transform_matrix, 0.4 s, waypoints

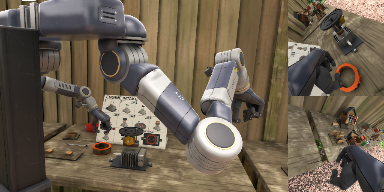R 433 -430 311, 0 0 -100, 94 -34 0, 11, tips 17 29 107, 18 66 108, 6 44 74, -10 40 66, -21 39 59. L 410 264 103, 0 -1 -100, -44 90 -1, 11, tips 18 -29 106, 17 -66 108, 6 -43 74, -10 -41 66, -21 -40 59. Base. Camera -352 -630 533, 77 62 -18, 63 -77 3
right matrix: 0.341 0.940 -0.002 0.433 0.940 -0.341 -0.002 -0.430 -0.003 -0.002 -1.000 0.311; gripper: 0.011; thumb: 0.017 0.029 0.107; index: 0.018 0.066 0.108; middle: 0.006 0.044 0.074; ring: -0.010 0.040 0.066; little: -0.021 0.039 0.059
left matrix: -0.900 -0.436 -0.002 0.410 -0.436 0.900 -0.009 0.264 0.006 -0.007 -1.000 0.103; gripper: 0.011; thumb: 0.018 -0.029 0.106; index: 0.017 -0.066 0.108; middle: 0.006 -0.043 0.074; ring: -0.010 -0.041 0.066; little: -0.021 -0.040 0.059
base: 0.000 0.000 0.000

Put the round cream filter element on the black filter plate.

right thumb: 0.017 0.028 0.107; index: 0.018 0.065 0.108
left matrix: -0.892 -0.452 0.001 0.411 -0.452 0.892 -0.001 0.266 0.000 -0.002 -1.000 0.088; thumb: 0.018 -0.028 0.107; index: 0.017 -0.065 0.108; middle: 0.006 -0.043 0.073; little: -0.021 -0.039 0.059
